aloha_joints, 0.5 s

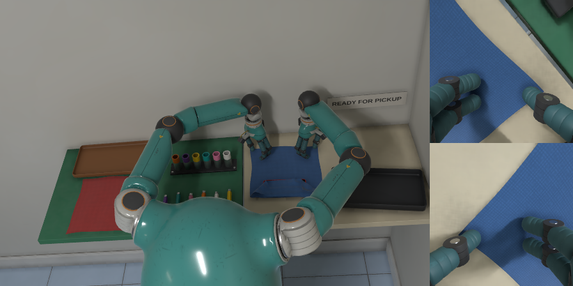R joints 93 49 -59 69 -99 95 73, 612 -202 17, -1 0 -100, -83 56 1, 40, tips 0 -29 145, 12 28 147, -12 29 147. L joints 113 27 -85 61 -81 82 113, 581 -14 19, -1 -2 -100, 56 83 -2, 40, tips 0 29 145, 12 -28 147, -12 -27 147. Torso joints 419. Base. Camera -727 -372 1428, 66 26 -70, 23 -96 -14
[1.970, 0.472, -1.476, 1.058, -1.422, 1.431, 1.968, 0.32, 0.000, 0.029, 0.145, 0.012, -0.028, 0.147, -0.012, -0.027, 0.147, 1.628, 0.849, -1.023, 1.209, -1.730, 1.658, 1.278, 0.31, 0.000, -0.029, 0.145, 0.012, 0.028, 0.147, -0.012, 0.029, 0.147, 0.419, 0.000, 0.000, 0.000]

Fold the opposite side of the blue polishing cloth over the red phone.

[1.966, 0.469, -1.478, 1.054, -1.425, 1.426, 1.966, 0.32, 0.000, 0.029, 0.145, 0.012, -0.029, 0.147, -0.012, -0.028, 0.147, 1.626, 0.846, -1.025, 1.203, -1.729, 1.655, 1.274, 0.32, 0.000, -0.030, 0.146, 0.012, 0.028, 0.146, -0.012, 0.028, 0.146, 0.419, 0.000, 0.000, 0.000]
